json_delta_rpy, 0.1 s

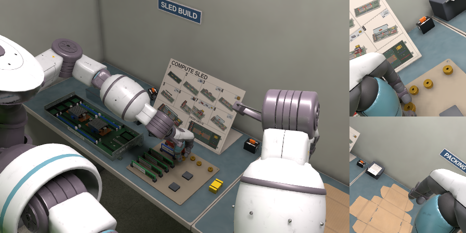R 429 -545 531, 0 0 -100, 100 0 0, 119, tips 21 -14 152, 30 130 154, 6 130 155. L 697 -30 49, 0 0 -100, -100 -1 0, 5, tips 21 -40 153, 24 -77 154, 9 -55 79. Base. Camera -206 -756 1133, 60 52 -60, 67 -75 2

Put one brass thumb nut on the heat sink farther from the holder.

{"left": {"position": {"x": -0.1, "y": 1.1, "z": 3.4}, "grip": 0.00}}
